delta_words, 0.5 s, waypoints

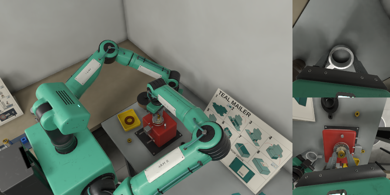R 11 968 704, 0 100 0, -65 0 -76, 31. L 101 1126 910, 1 100 0, 95 0 -32, 75. Base. Camera 1142, -4 76 65, 100 5 0

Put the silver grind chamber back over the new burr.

R left 1 up 1 ccw 52 L left 8 up 54 away 5 close 10 B500500500
